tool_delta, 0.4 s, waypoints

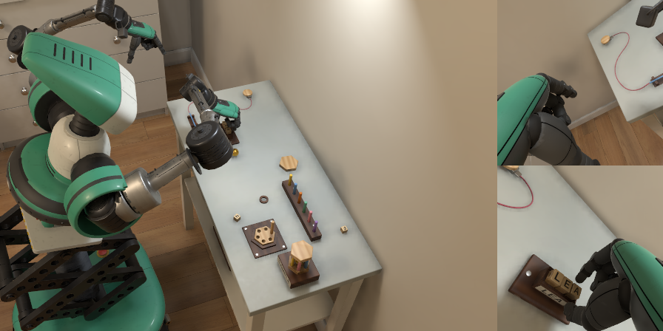R -13 1249 1222, 8 99 -13, 94 -3 35, 17, tips 15 25 124, 16 69 125, 6 44 74, -10 40 66, -22 39 60. L -285 1094 1392, -1 100 0, -90 -1 -44, 71, tips 15 12 123, 15 -105 124, 6 -43 79, -10 -40 69, -21 -39 64. Base. Camera 1298, 3 76 65, 100 -4 0

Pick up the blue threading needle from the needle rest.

R492500482500500500499t500500500i500499500m500500500r500500500l500500500 L512486512500500500482t500488501i500517502m500500496r500500497l500500495 B500500500
